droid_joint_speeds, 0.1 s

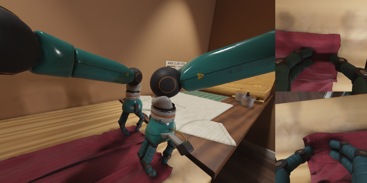R joints 86 40 -89 100 -98 70 141, 410 -58 23, -1 3 -100, -47 88 3, 34, tips 0 -26 145, 12 25 146, -12 25 146. L joints 87 16 -80 44 -93 79 -17, 561 25 23, -3 3 -100, 46 -89 -4, 34, tips 0 26 145, 12 -25 146, -12 -25 146. Torso joints 482. Base. Head 0 14. Camera 202 0 288, 97 0 -24, 0 -100 0

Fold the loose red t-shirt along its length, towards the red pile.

[-0.01, -0.01, 0.00, -0.04, 0.00, -0.01, -0.03, 0.73, 0.000, 0.000, 0.000, 0.000, 0.000, 0.000, 0.000, 0.000, 0.000, 0.00, -0.04, -0.01, -0.08, 0.00, 0.01, -0.05, 0.73, 0.000, 0.000, 0.000, 0.000, 0.000, 0.000, 0.000, 0.000, 0.000, -0.001, 0.000, 0.000, 0.00, 0.00, 0.00]
